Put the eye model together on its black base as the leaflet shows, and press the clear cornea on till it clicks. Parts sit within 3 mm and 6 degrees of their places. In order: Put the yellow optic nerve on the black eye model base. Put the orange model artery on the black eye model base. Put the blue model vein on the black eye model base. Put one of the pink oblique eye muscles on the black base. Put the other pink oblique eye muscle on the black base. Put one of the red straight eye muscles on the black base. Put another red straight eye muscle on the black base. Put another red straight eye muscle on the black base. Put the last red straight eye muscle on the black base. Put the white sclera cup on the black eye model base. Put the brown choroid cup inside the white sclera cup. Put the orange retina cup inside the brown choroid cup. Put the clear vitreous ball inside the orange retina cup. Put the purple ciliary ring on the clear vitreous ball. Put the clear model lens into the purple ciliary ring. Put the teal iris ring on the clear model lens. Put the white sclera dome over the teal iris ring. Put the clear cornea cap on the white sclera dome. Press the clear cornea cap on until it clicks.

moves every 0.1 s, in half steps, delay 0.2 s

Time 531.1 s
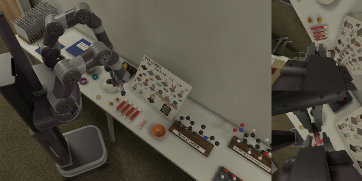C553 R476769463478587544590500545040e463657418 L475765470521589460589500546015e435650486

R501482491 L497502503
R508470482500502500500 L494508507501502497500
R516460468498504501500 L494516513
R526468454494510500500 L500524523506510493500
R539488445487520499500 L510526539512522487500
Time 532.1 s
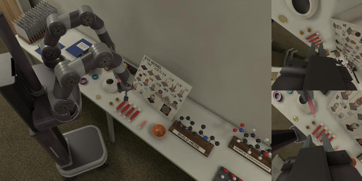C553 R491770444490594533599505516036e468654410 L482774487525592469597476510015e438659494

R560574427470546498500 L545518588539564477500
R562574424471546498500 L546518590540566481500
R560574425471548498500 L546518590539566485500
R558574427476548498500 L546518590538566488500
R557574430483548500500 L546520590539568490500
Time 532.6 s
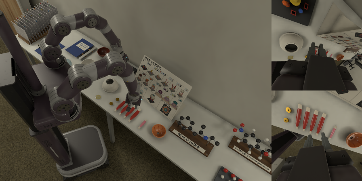C553 R507789425498600509597504474032e483667409 L494780510529594484577467446015e441668502

R554570431487544500497 L546520590540568492500
R548560440493540498500 L544520586538566494500
R538548454497532497500 L540520581535562498500
R525532469499522498500 L534520569530552500500
R513518483499512498500 L524518549522536501500
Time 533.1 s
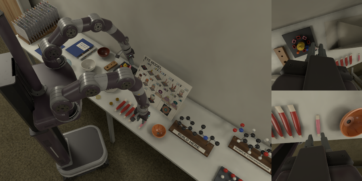C553 R520806409499600500581501441029e492685402 L506786533529596498529489405015e446682509

L513514529513522500500
L505508513506512500500
hold
L500498500502500499500
hold
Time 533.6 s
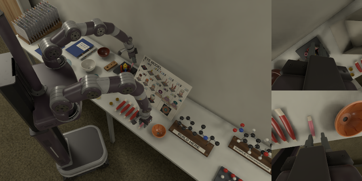C553 R522809407500600500577500437029e493687400 L510789540529596502510499401015e447690511

hold
L497498499
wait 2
R499502503 L489500498
R498506507 L480502497
R497512514 L475504496
R494516519 L478506498
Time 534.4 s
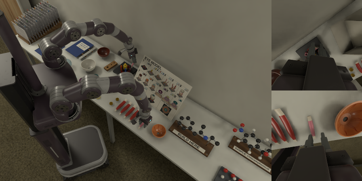C553 R522809407500600500577500437029e493688401 L509790540529596503511500401015e446689511

R495522521 L487510499
R496526518 L498512501
R497528510 L504512500
R499524503 L504510499
R498514501
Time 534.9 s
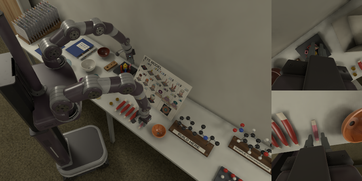C553 R521815412500600500577500437029e493695404 L506792540529596503511500401015e446690512

R497508499500498500483
L497498499
R500500500
R500502500500500500493
hold
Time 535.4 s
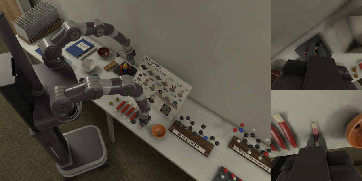C553 R521818412500600500578500437016e493697404 L506794540529596503510500401015e446691512

R499502498500500500504
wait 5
L499502498
L497506499
L497510499
L497510499500500500512
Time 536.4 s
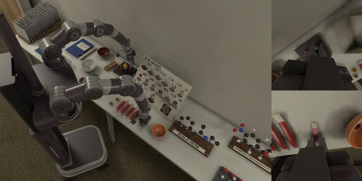C553 R521818412499600500578500437016e493697404 L506795540529596503510500401015e446692512

hold
hold
hold
R497500499 L499496498
R497496499 L499490498
R497488499 L497480499
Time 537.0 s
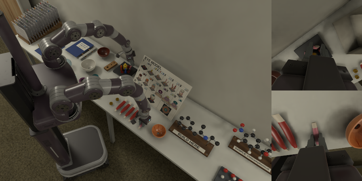C553 R521818412500600500578500437016e493697404 L506796540529596503510500401027e446693512

R498474501 L497462497500498500500
R495460504500498500500 L493448492497494499500
R483450513500490500500 L488440479491484499500
R473442525500482500500 L480442463485472499503
R458438541502472499500 L470450443477458500500
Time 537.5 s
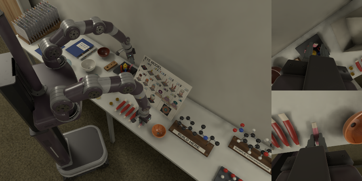C553 R520811414500600500580500440016e492690405 L505786538529596502516497401027e445683511

R446438556504462500500 L463456428470446500500
R438440568511454500500 L457462418467438502500
R433440574517452500500 L455464412463436505500
R432442576523452500500 L452464411462436508500
R431442579528450500500 L452464411461434510504
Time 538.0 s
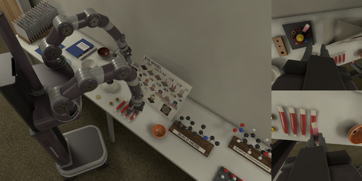C553 R507795429500600506595502470016e483672414 L496775520530595492559474424030e440667504

R431440579530450502500 L454464410460434513500
R430440577533450503500 L455466412461436516500
R429438579533450503500e456470501 L454466410461436521500e491478482
R429438579533452503500 L454464410461438523500
R435444571531456503500 L452464411465438526500
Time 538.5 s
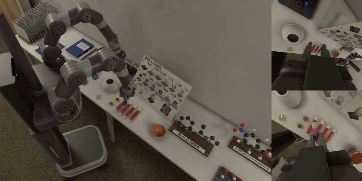C553 R489780449492595530599504515016e469662416 L484766498528593477592467480034e434654496

R443452559527462505500 L454466415465440528500
R458464543520472503500 L458468420468446529500
R474476527511484502500 L464472432474454527500
R488488513507492502500 L476480451480466520500
L484488469488480513500
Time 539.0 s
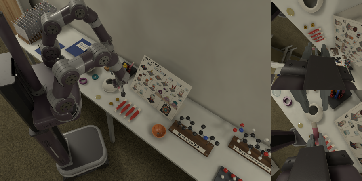C553 R476770463479587544590500543016e462658417 L473758477521590463593492535034e429645488

L492494484494490507500
L495496493
hold
R497498499
hold
hold
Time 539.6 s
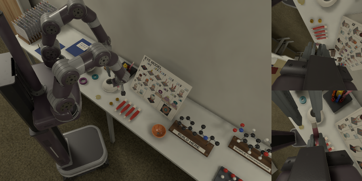C553 R476769463478587545590500544016e462658417 L471756473520589460590500544034e428643487

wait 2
L503502497
L507506495
L512514491
L513522489
L512528487
L508528486
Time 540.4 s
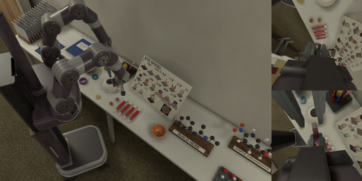C553 R476769463478587545590500544016e462658417 L473759472520589460590500544034e432646486

L504522488
L501514491499498498476
L500506496
hold
hold
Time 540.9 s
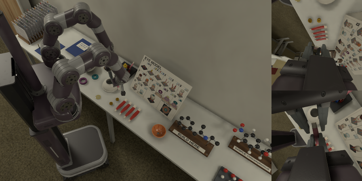C553 R476769463478587545590500544016e462658417 L475765470520589460589500545016e435651486

hold
L499498498502500499494
hold
L499498498500500500500
hold
hold
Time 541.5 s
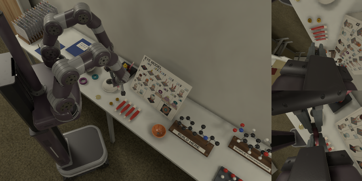C553 R476769463478587545590500544016e462658417 L475765470520589460589500545015e435650485

R497498499500500500524
hold
hold
hold
R499498498 L497500499
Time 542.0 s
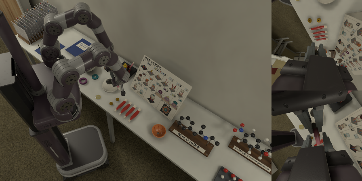C553 R476769463478587545590500544040e462658417 L475765470520589460589500545015e435651486

R502488493 L496504501
R504476488 L495508504
R509466478496502500500 L495512510502500499500
R513464472492508501500 L495518521504500499500
R512486470481520501500 L499522543511502496500
R511516472470530500496 L505520566519504495500
